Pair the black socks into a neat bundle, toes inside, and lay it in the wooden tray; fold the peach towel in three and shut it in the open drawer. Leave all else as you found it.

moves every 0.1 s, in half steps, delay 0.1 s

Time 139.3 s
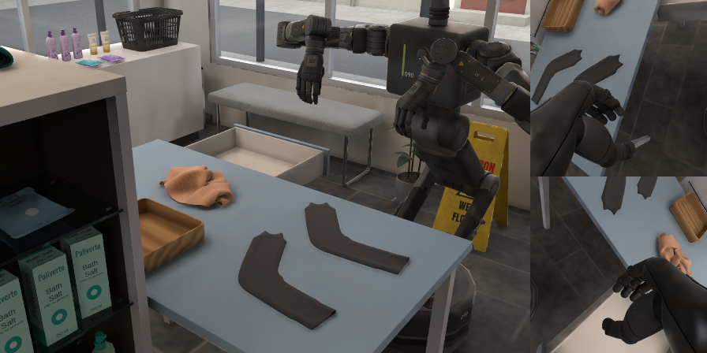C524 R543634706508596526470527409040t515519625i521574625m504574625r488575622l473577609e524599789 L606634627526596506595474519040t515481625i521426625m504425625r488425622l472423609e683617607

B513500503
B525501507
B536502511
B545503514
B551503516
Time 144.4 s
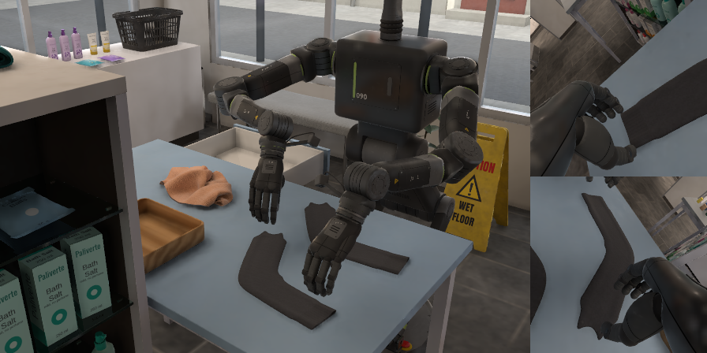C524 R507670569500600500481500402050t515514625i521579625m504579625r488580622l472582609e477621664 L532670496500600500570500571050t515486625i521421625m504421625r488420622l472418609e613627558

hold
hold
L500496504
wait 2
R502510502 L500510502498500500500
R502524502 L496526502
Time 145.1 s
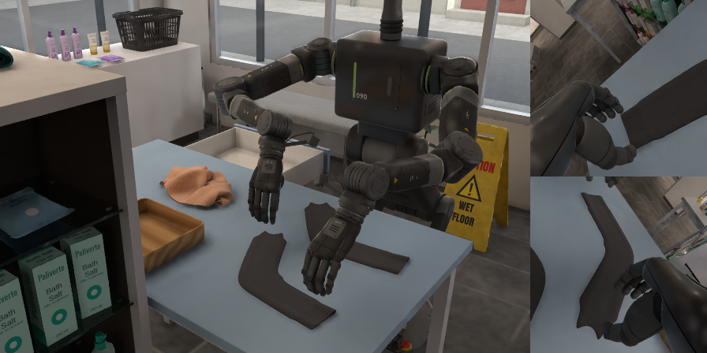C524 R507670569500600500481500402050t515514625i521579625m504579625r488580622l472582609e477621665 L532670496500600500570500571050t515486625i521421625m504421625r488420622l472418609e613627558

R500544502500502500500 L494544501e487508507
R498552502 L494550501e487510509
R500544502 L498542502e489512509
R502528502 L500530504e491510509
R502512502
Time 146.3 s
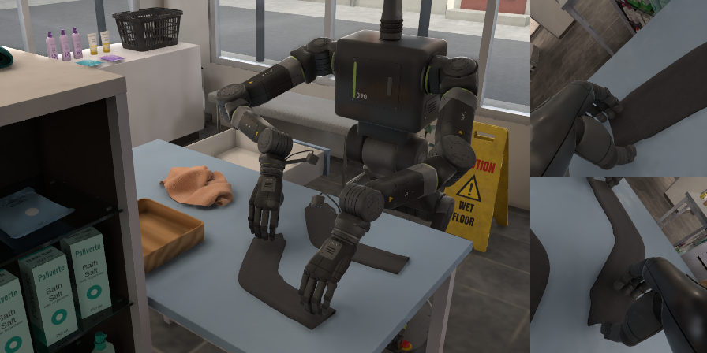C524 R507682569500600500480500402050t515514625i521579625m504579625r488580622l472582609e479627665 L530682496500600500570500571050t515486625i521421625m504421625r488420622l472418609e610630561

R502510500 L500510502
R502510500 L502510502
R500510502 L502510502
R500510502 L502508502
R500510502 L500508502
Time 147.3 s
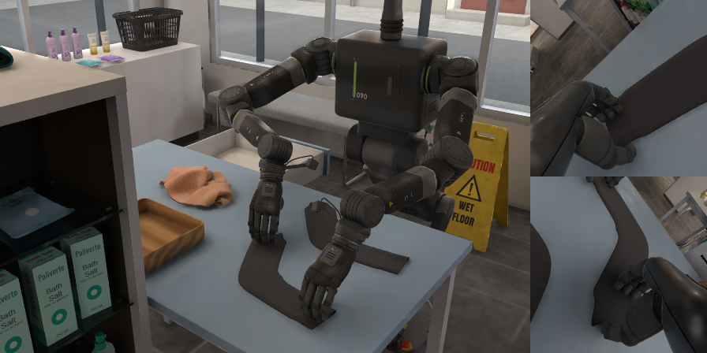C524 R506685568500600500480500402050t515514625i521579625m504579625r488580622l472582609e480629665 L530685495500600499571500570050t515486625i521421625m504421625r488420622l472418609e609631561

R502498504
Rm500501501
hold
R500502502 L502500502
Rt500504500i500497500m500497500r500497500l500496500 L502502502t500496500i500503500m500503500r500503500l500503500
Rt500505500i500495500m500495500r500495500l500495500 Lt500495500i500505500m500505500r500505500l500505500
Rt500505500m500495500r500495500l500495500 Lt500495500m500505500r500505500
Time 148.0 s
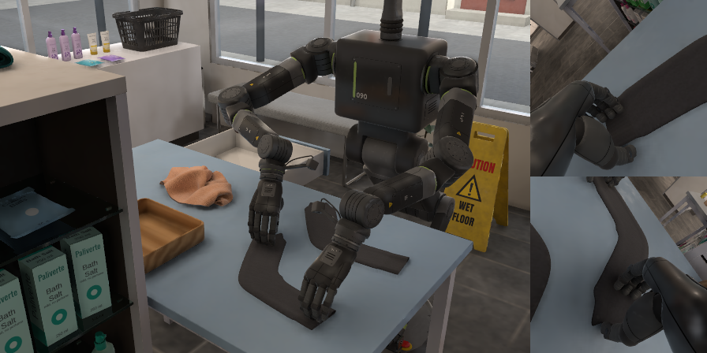C524 R506685568500600500480500402050t515514625i521579625m504579625r488580622l472582609e480629665 L530685496500600499571500570050t515486625i521421625m504421625r488420622l472418609e609631561

R502502502t500505500i500495500m500495500r500495500l500495500 Lt500495500i500505500m500505500r500505500l500505500
R502504502t500504500i500496500m500495500r500495500l500495500 Lt500496500i500505500m500505500r500505500l500505500
Rt500504500i500496500m500495500r500495500l500495500 Lt500496500m500505500r500505500l500505500
Rt500504500i500496500m500495500r500495500l500495500 L502504502t500496500i500504500m500505500r500505500l500505500
R502506504t500505500i500496500m500495500r500495500l500495500 Lt500495500i500504500m500504500r500505500l500505500
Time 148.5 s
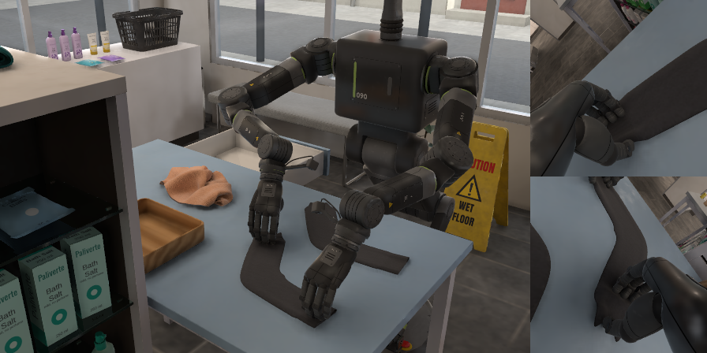C524 R506685568500600499480499402035t515522625i521572625m504572625r488571622l472572609e480629665 L530685495500600499571501570034t515478625i521428625m504429625r488429622l472427609e609631561

Rt500505500i500496500m500495500r500495500l500495500 L502504504t499495499i500504500m500504500r500505500l500505500
Rt499505499i500496500m500496500r500495500l500495500 L502506504t499495499i500504500m500504500r500505500l500505500
Rt500505499i500496500m500496500r500495500l500495500 Lt500495500i500504500m500504500r500505500l500505500
Rt500505500i500496500m500496500r500495500l500495500 Li500504500m500504500r500505500l500506500
R500506504i500496500m500496500r500494500l500495500 Lt500497500i500504500m500504500r500505500l500506500
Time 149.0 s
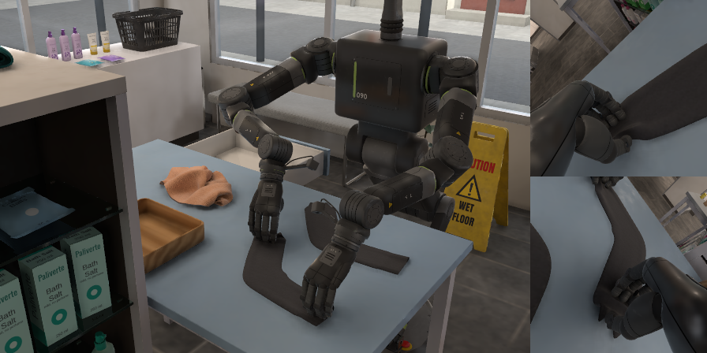C524 R507686568500600499480499402022t515529624i521566625m504565625r488563622l472564609e480630665 L530686496499600499571501570021t515471624i521434625m504436625r488437622l472435609e609631562

Rt500503500i500497500m500496500r500494500l500495500 L504506502t500496500i500504500m500504500r500505500l500506500
Rt500504500i500497500m500496500r500494500l500495500 Lt500496500i500504501m500504501r500505500l501506500
Rt500505500i500497501m500496501r500494500l501495500 Lt500496500r500506500l501506500
Ri500497501m500496501r500494499l501495500 Lt500495500i500504500m500504500r500506500l500506500
Rt499505500i500496500m500496500r500494499l500495500 Lt500495500i500506500m500505500r500506500l500506500
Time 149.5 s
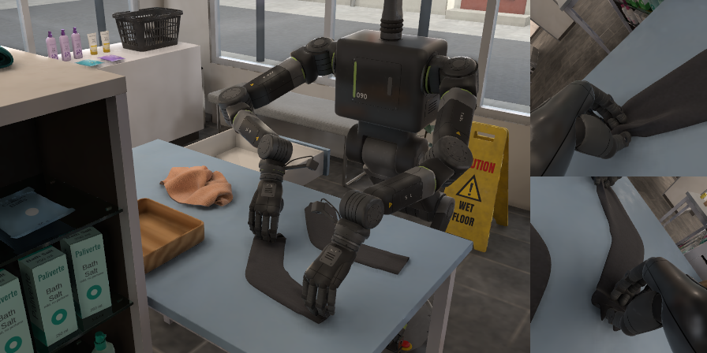C524 R507686568500600499480499402011t516534624i521560625m504560625r487555622l472556609e480630665 L530685496499600499571501570010t515466624i521440626m504442625r488445622l473445609e609631562

Rt499505500i500494500m500495500r500494500l500495500 Lt500495500i500506500m500505500r500506500l500505500
Rt499505500m500495500r500496500l500496500 Lt499495500i500506500m500504500
Rt500506500i500495500m500495500 Lt499494500i500507499m500505500
R500506504t500508499i501494499m500494499 Lt499492499i500507499m500505500
Rt500508499i501494499m500496500 L504506502t500496499i500503499m500506500
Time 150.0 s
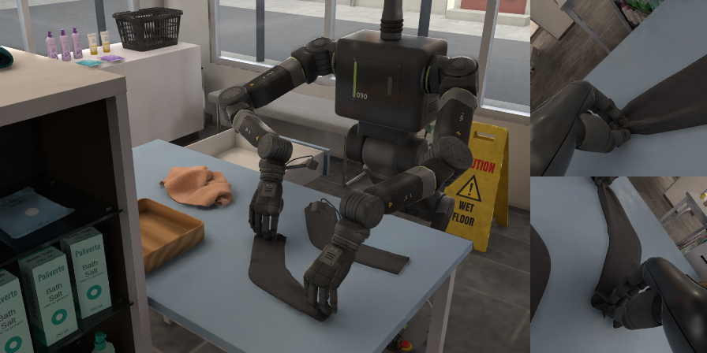C524 R507685568500600499480499402001t515538625i521554626m504554626r487547622l472550609e480629665 L530685496499600499571501570001t515462626i521446626m504447626r488453622l472451610e609631562

Rt500504498i500493498m500499499 Lt500491497i500506498m500502499
R502506504t500512496i499494498m500497498 Lt501483495i499509497m500504498
Rt501519494i498491497m500495498 Lt501475492i499511496m500505497
Rt502524491i498489495m500493497 Lt501474491
hold
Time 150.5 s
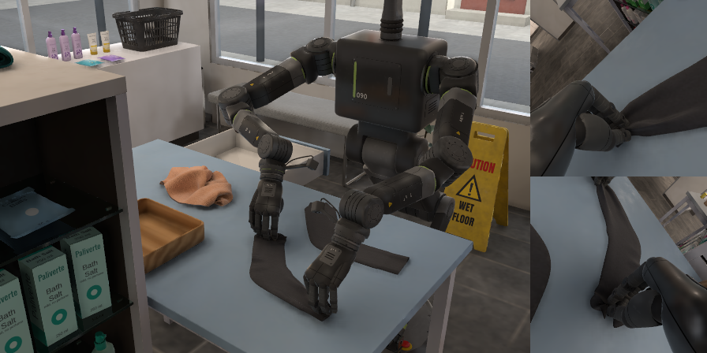C524 R507685568500600499480499402000t515538626i521552626m504553626r487547622l472549609e480629665 L530685496500600499571501570000t516463626i521449626m504449626r488453622l472451610e608631562

Rm501493497 Lm501506497
hold
hold
R501492508 L507494509
R503476514502498500500 L510476515500498500500
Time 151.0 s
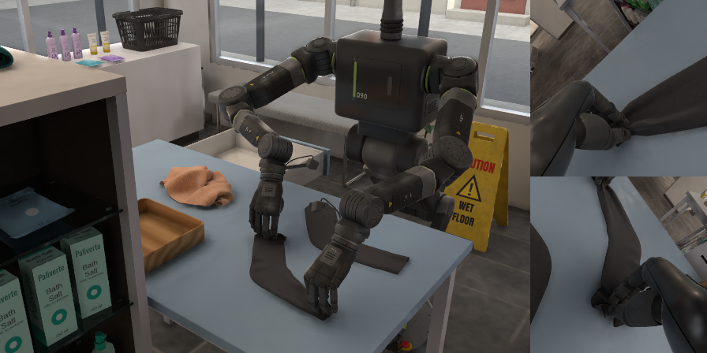C524 R507685568500600499480499402000t515539626i520553626m504553626r487547622l472549609e480629665 L530685496500600499571500570000t516463626i521448626m504449626r488453622l472451610e608631561

R506448521500496500500 L518448524500496500500
R511422529500494500500t502522492 L524422535500492500500
R514412538500492500500 L535410548502490500500t501476491
R517416544502490500500 L538412556502490500500
R519426550502488500500e477458528 L545422565502488500500
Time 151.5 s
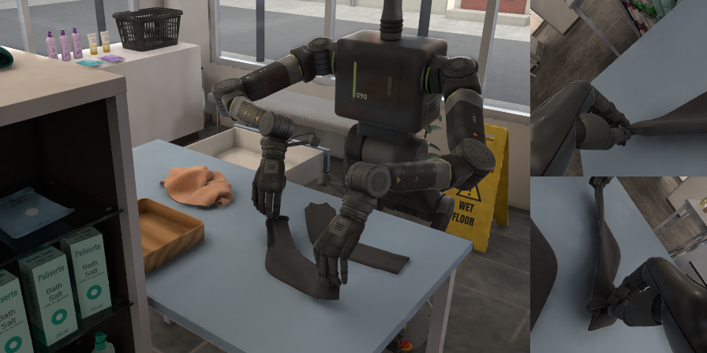C524 R508672574500600500483500401000t515540625i520553626m504554626r487547622l472549609e476624669 L535672503500600500568500574000t516462626i522448626m504450625r488453622l472451609e621631558

R522436555500486500500 L549436572500486500500
R524444559500484500500 L554444576500486498500
R530456559500486500500 L556454576502486498500e555492496
R537478554502488500500 L557476570502490498500
R545504547502492498500 L558502558502492500500
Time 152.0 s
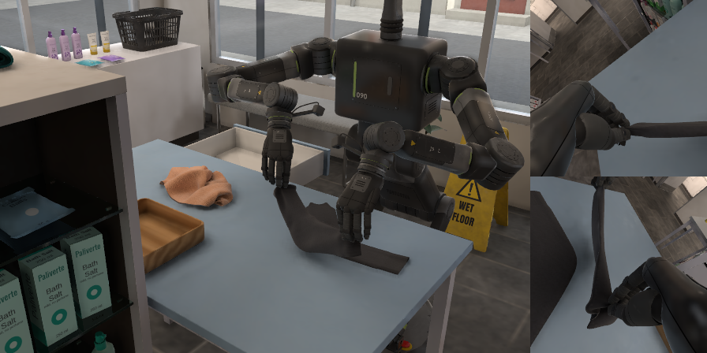C524 R514657588499600500495500400000t515540626i520553626m504554626r487547622l472549609e470616678 L547657520500600499559501581000t516462626i522448626m504450625r488453622l472451609e636630557

R552530540 L561530547
R557546534500498500500 L562544537
R563552533 L563550533
R563548533500500500500 L561548533
R559546532e514534485 L559546532
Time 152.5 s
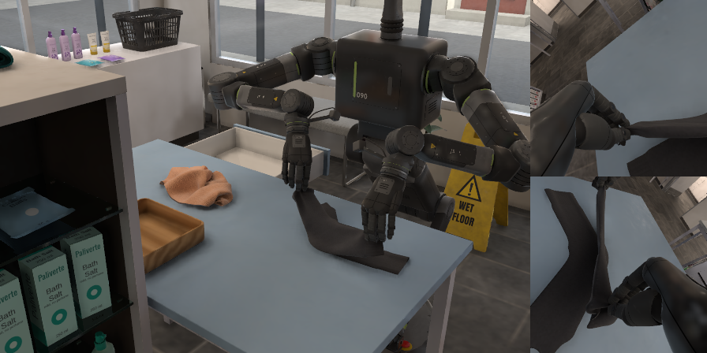C524 R527664598499600500499500400000t515540626i520553626m504553626r487547622l472549609e472621679 L562664532499600500556500583000t516462626i522448626m504450625r488453622l472451609e653633560

R555546530e516534486 L555546530
R547544527e517536488 L549544527
R544540525e517534492 L542540525
R530532519 L530530517500500498500
R519520512 L519518512
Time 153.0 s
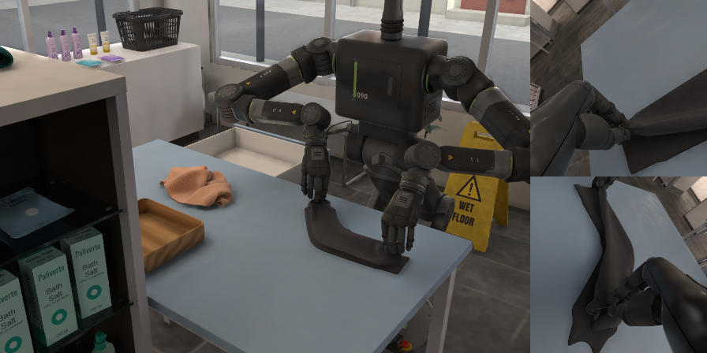C524 R541676606500600501499501400000t515540626i520553626m504553626r487547622l472549609e476631676 L577677540500600500556500583000t516462626i522448626m504450625r488453622l472451609e669633566

R509510507 L507508507
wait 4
R498498502
hold
R498500502
L500498502
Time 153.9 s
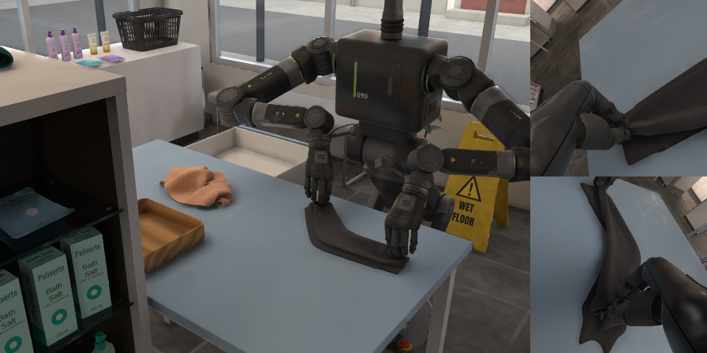C524 R543678606500600501499501400000t515540625i520553626m504553626r487547622l472549609e477633675 L578679540500600500556500583000t516462626i522448626m504450625r488453622l472451609e671633567

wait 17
R498504500 L498504502
R496512500 L496512500
R496520500 L494520499
R496522500t502521492i500488496 L494520499l500499500
R496514500498498500500t501509496i501498499m500502499r499509502l498508502 L496514502t501487495i499502499m500497499r499493501l499494501
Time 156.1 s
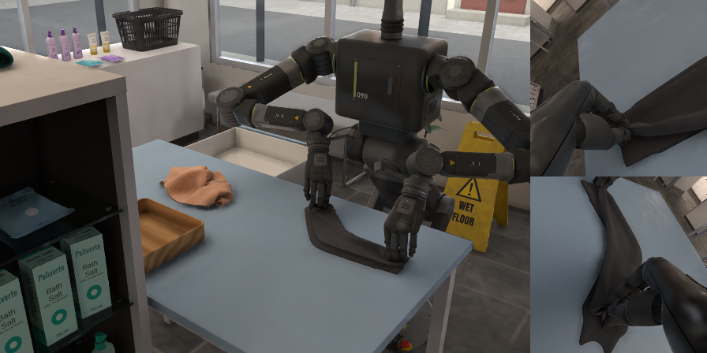C524 R542680606500600500499500400000t515540625i520553626m504553626r487547622l472549609e477634676 L578680540500600500556500583000t516462626i522448626m504450625r488453622l472451609e671634568

R498506502t500486500i501515501m500518501r498523502l496520503 L498508502t500506499i500488501m500486501r499482501l497481502
R500502502t500472500i500527499m500530500r498531501l500533500 Lt500518499i500478500m500476501r499471501l499475500
Rt501470501i500528499m500523500r500527499 Lt500524499i499479499m500480500r500481499l500479499
Rt500471498m500513499r502515498l502515498 Lt499517499m500488499r501492498l502488498
Rt500487498m500506499r502508498l502507498 Li500494499m500494499r501496499l502494499
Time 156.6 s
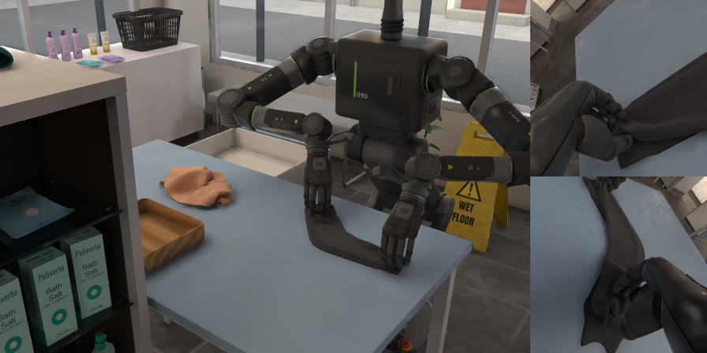C524 R542683606500600500500500400043t515519625i521577626m504578626r485577623l471580611e477635677 L577683540500600500556500583031t515476625i521430626m504429626r486428623l471427610e670635568

Rt499496499l501504499 Lm500497500
Rt499503500
R499496506m500501500 L501496506
R499494512 L505490509
R498490518 L509474513
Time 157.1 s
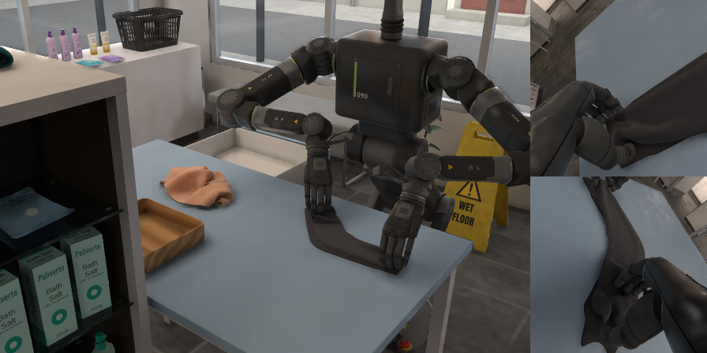C524 R542683606500600500500500400061t515509624i521584626m504584625r487585621l472587609e477635677 L577683540500600500556500583044t515483624i521424625m504424625r487424622l473421609e670635568

R500484522498500500500 L508456515
R500482520496500500500 L510436515500504500500e515466492
R501482514494500499500 L515426514500510500500e519456490
R499488508 L522428516500520498500
R499492506 L530440519502528496500
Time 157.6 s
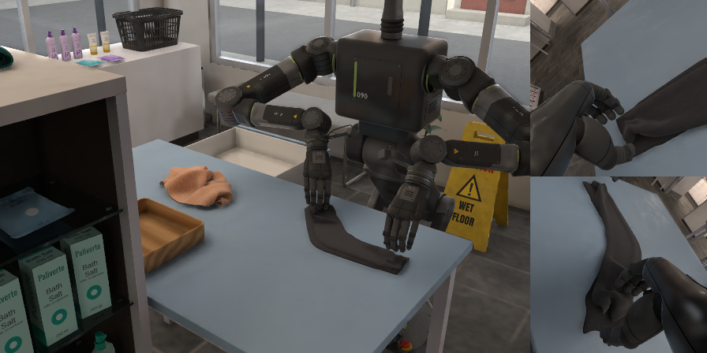C524 R542680610500600498500498400060t515509624i521584626m504584625r487585621l472587609e476634680 L580674543500600500557500582045t515483624i521424625m504424625r487424622l473421609e674629567

L536448522505534494500
L538454524505538494500
L538454524503538494500
L538456524503538494500
L540456524505538494500
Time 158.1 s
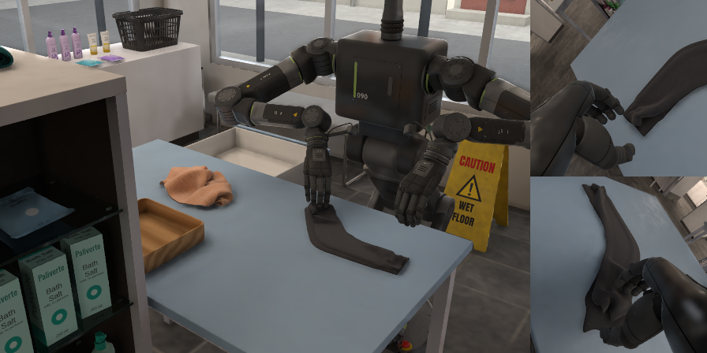C524 R542679610500600497500497400060t515509624i521584626m504584625r487585621l472587609e476634681 L589659549505600502579495561045t515483624i521424625m504424625r487424622l473421609e685615570

L540456524505540494500
L540456524505538494500
L538456524505538494500
L536458524505536494500
L534462522503534494500
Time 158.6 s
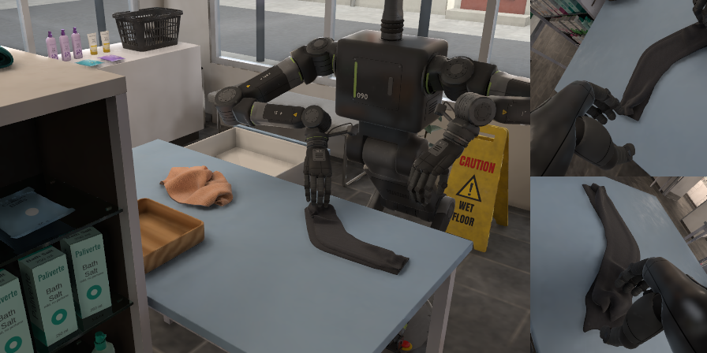C524 R542679610500600497500497400060t515509624i521584626m504584625r487585621l472587609e476634681 L600648555510599502595490531045t515483624i521424625m504424625r487424622l473421609e694602576

L526470517502526496500
L517480512502518498500
L507490507
L502496502
L498498500500500498500
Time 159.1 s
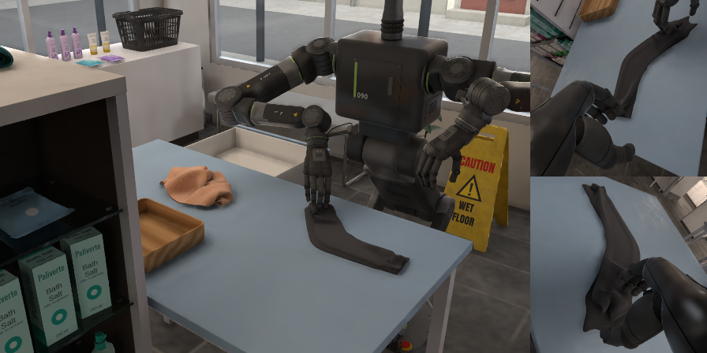C524 R542679610500600497500497400060t515509624i521584626m504584625r487585621l472587609e476634681 L606642559513599501599487511045t515483624i521424625m504424625r487424622l473421609e697597580

hold
hold
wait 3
L498500502
hold
hold
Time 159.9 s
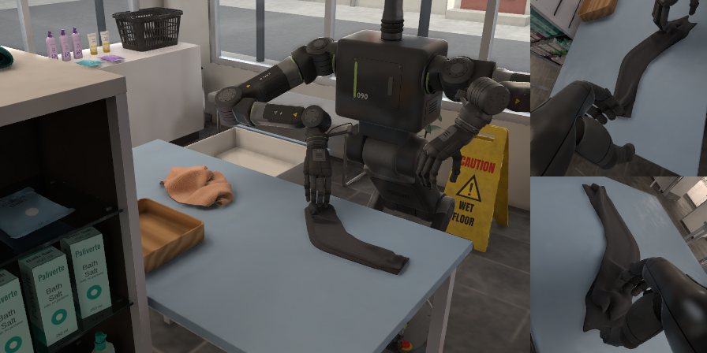C524 R542679610500600497500497400060t515509624i521584626m504584625r487585621l472587609e476634681 L606642558514599502598486511045t515483624i521424625m504424625r487424622l473421609e697597580

hold
R498504500t500496500i500504500m500504500r500504500l501501500
R498512500
R498520500
R498524500498498500500
R498522500
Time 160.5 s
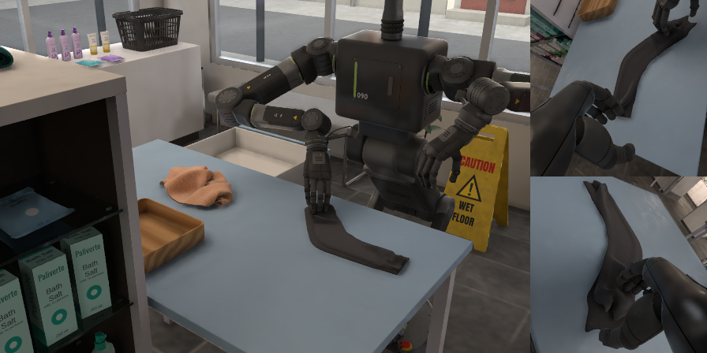C524 R542682610500600497500497400067t514506624i521588626m504588625r487589621l473588609e476636681 L606642559514599502598486511045t515483624i521424625m504424625r487424622l473421609e697597580

R498516500
R500508500
hold
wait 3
R498500500
R498504500
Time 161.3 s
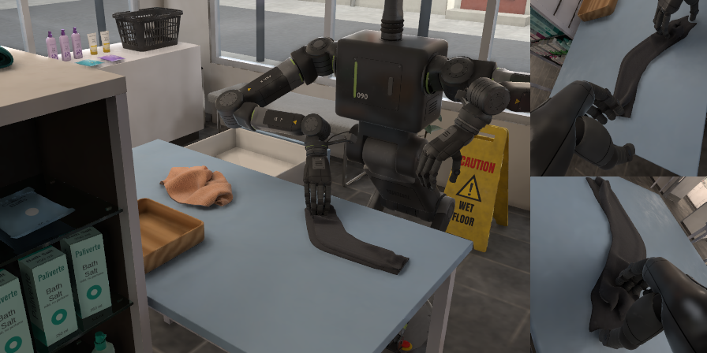C524 R542685610500600496501496400068t514505624i521588626m504588625r487589621l473588609e477637683 L606642559514599502598486511045t515483624i521424625m504424625r487424622l473421609e697597580

Rt501507500i500496500m500495500r500494500l499495500
hold
R498502502i500496500m500495500r500494500l499496500
Rt500505500i500495500m500495500r500495500l500495500
Rt500505500m500495500r500495500l500495500
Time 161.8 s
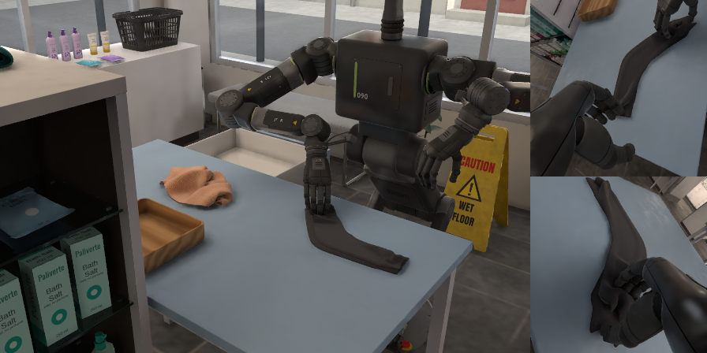C524 R542685610500600496501496400058t515512624i521585626m504584625r487583621l472583609e477638683 L606642559514599502598486511045t515483624i521424625m504424625r487424622l473421609e697597580

Ri500495500m500495500r500495500l500495500
Rt500504500i500495500m500495500r500495500l500495500
Rt500503500i500495500m500495500r500495500l500495500
Rt500504500i500495500m500496500r500495500l500495500
Ri500495500m500496500r500496500l500495500
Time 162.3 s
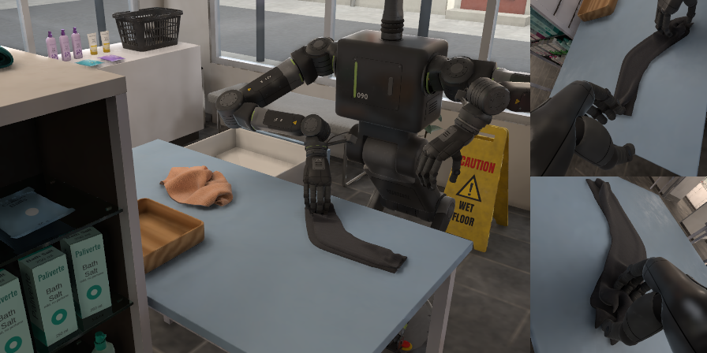C524 R542685610500600495501495400045t515518624i521578626m504577625r488575621l472574609e477638683 L606642559514599502598486511045t515483624i521424625m504424625r487424622l473421609e697597580

Rt500504501i500495500m500496501r500496500l500495500
Ri500494500m500496501r500496500l500495500
Rt500504500i500494500m500495500r500496500l500495500
Rt499506500i500494500m500495500r500496500l501495500
Rt499506500i500494500m500495500r500496500l501494500
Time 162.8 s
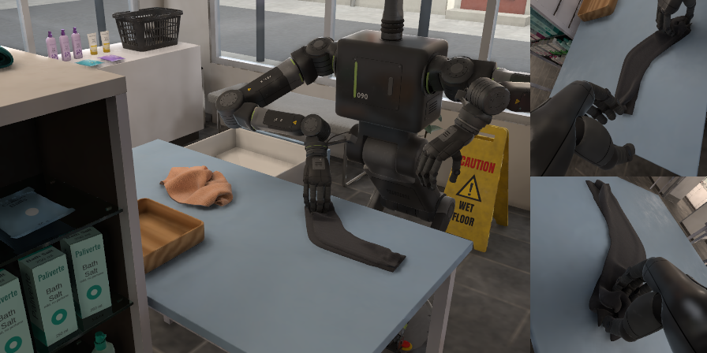C524 R542685610500600495501495400033t516523625i521571626m504571625r488568621l472566609e477638683 L606642559514599502598486511045t515483624i521424625m504424625r487424622l473421609e697597580

R498506502t500505500i500494500m500495500r500496500l500495500
Rt500506499i500493499m500495500r500496500l500495500
Rt500506499i500493499m500495500r500496500l500495500
Rt500505500i500494500m500495501r500496500l500495500
Rt500504500i500495500m500496500r500496500l500495500
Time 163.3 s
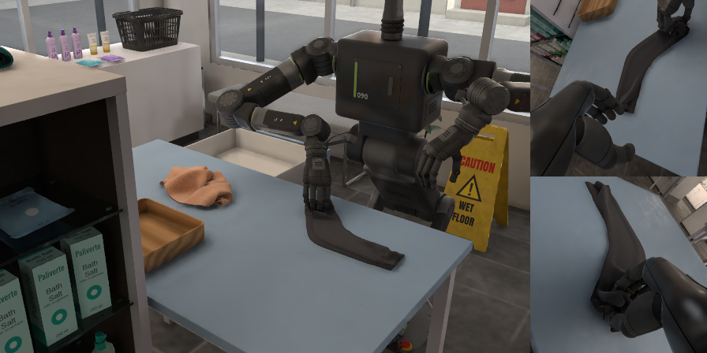C524 R542685609500600495501495400017t515532624i521563625m504563625r488562621l472558609e477638683 L606642559514599502598486511045t515483624i521424625m504424625r487424622l473421609e697597580

Rt500504500i500495500m500495500r500496500l500495500
Rt500505500i500494500m500495500r500496500l500494500
Rt500505500i500494500m500495500r500496500l500495500
Rt500506499i500493499m500495500r500496500
Rt499507499i500492499m500495500r500496500
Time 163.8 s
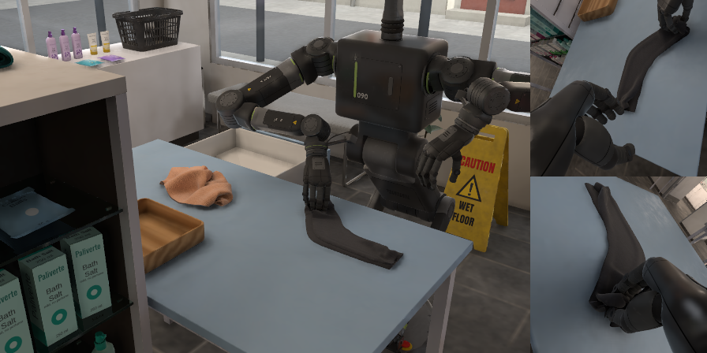C524 R542685609500600495501495400006t516536625i521557626m504557625r488555621l472550610e477638683 L606642559514599502598486511045t515483624i521424625m504424625r487424622l473421609e697597580

R500506504t499507499i500493499m500495500r500496500
Rt499502499i499498499m500494500r500496500
Rt500509498i499494498m501497499r500495500
R498506504t501516495i499491497m501496498
Rt502523492i499487496m501495497
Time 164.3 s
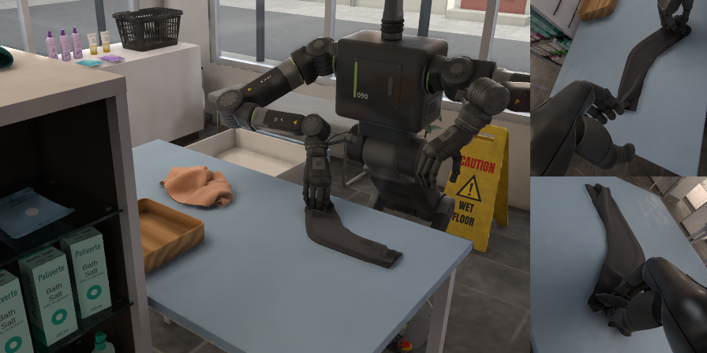C524 R542685609500600495501495400003t515536626i521554626m504553626r487549621l472549609e477638683 L606642559514599502598486511045t515483624i521424625m504424625r487424622l473421609e697597580

Ri499487495
hold
Rt501523492
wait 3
R498490496502498500500
R497478490504496500500
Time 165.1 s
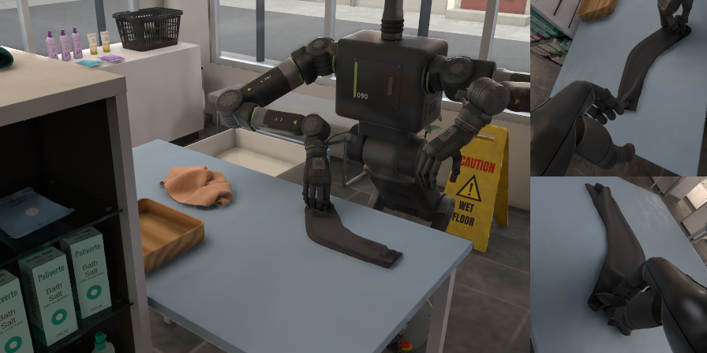C524 R542685610500600496501496400002t516537626i522553626m504553625r488547621l472549609e477638683 L606642559514599502598486511045t515483624i521424625m504424625r487424622l473421609e697597580

R497456474506492501500
R496442457508488501500
R497436435510480503500
R496444423512476503500
R499456415514472503500
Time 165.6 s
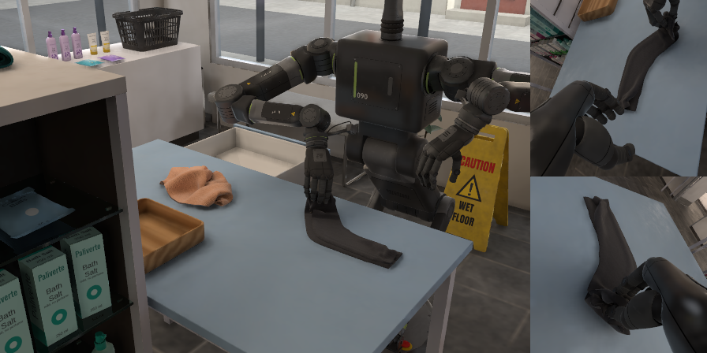C524 R542675601499600501510502401001t516537626i522553626m504553625r488547621l472549609e476629673 L606642559514599502598486511045t515483624i521424625m504424625r487424622l473421609e697597580

R501470412516470504500
R511484415516468504500 L498498502
R522498422516468504500
R531518433515470506500e554486425
R532534443514472505500e559496432
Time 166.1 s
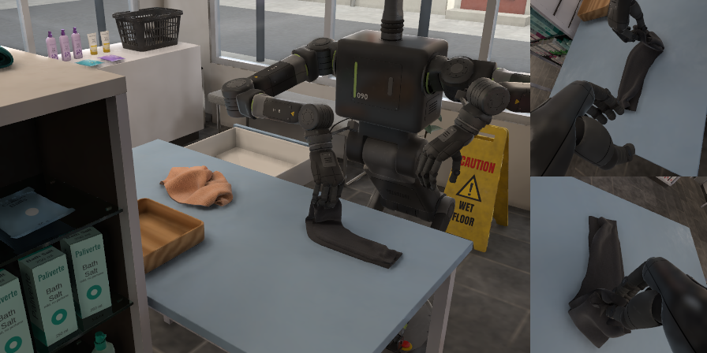C524 R544668580493599514535516408001t516537626i522553626m504553625r488547621l472549609e485620653 L606642558514599502598486511045t515483624i521424625m504424625r487424622l473421609e697597580

R529546457512476503500
R521550468508482503500
R512546481504488502500
R507532491502494500500t500521492
R502518498t500514494i499493497m500499498r499505501l499505500
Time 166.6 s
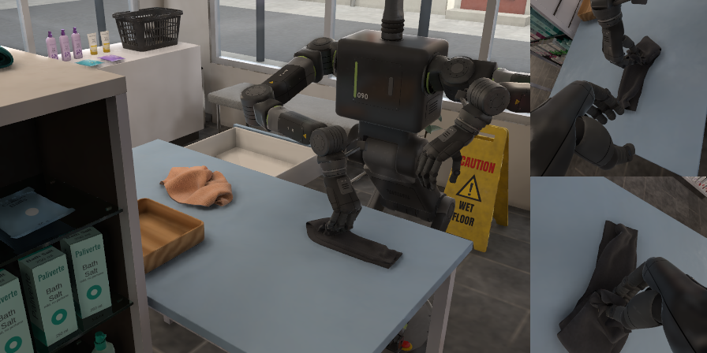C524 R551679569486596522551526418001t517537626i522553626m504553625r488547621l472549609e498622640 L606642558514599502598486511045t515483624i521424625m504424625r487424622l473421609e697597579

R502508500500498500500t499499498i499506499m500508500r500510501l498514501
Rt498489499i499513500m500511500r499523502l500521501
Rt499487500i499512499m500513501r500518501l501515500
R500498500t499489500i500511499m500509500r501509499
R502498496t500496500i500505499r501502498l501503499
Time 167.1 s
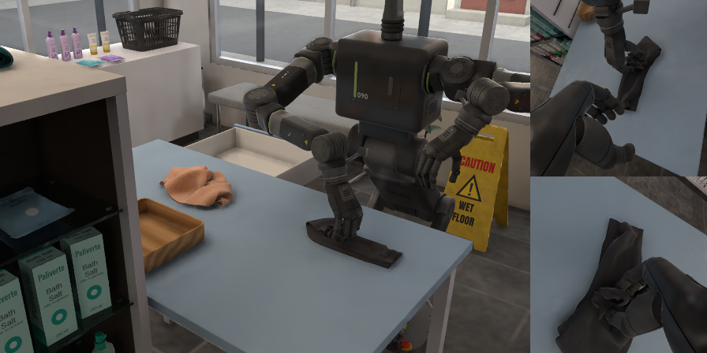C524 R551682568486596523553527419020t515529624i521564626m504564625r487567623l471568610e499623640 L606642558514599502598486511045t515483624i521424625m504424625r487424622l473421609e697597579

R507494487i500502500m500501500
R514488477r500501500
R524472464498498500500
R533458457496496498500t500497500i500503500m500503500r500503500l500503500
R541456456492490495500t500492500i500508500m500508500r500508500l500508500
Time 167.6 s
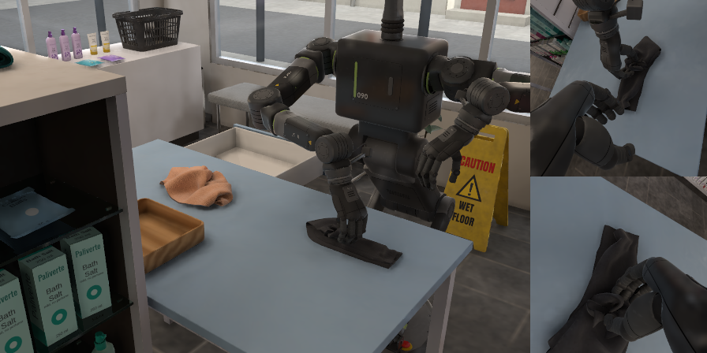C524 R553681565486596523553527419029t515525624i521569625m504568625r488569621l472571609e503622636 L606642558514599502598486511045t515483624i521424625m504424625r487424622l473421609e697597579

R549464459491482493500
R555478460487476489500e543490474
R559488460485470486500e543488476
R554494463483470486500e543496478
R552496467485474488500e546506483
